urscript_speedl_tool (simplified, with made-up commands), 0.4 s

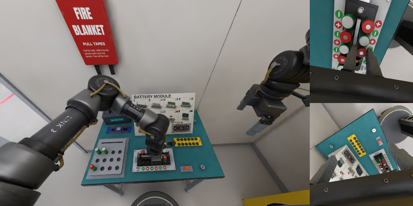R 344 335 252, 0 100 0, -25 0 -97, 110. L 5 643 216, 0 100 0, 5 0 -100, 20. Base. Head -2 45. Camera 709, 0 70 71, 100 0 0

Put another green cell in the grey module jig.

right: speedl(in_tool([0.000, 0.000, 0.000, 0.00, 0.00, 0.00]), a=5)
right: rq_move(0)
left: speedl(in_tool([0.000, 0.000, 0.000, 0.00, 0.00, 0.00]), a=5)
left: rq_move(175)
set_base([0.000, 0.000, 0.000])
set_head([0.00, 0.00])
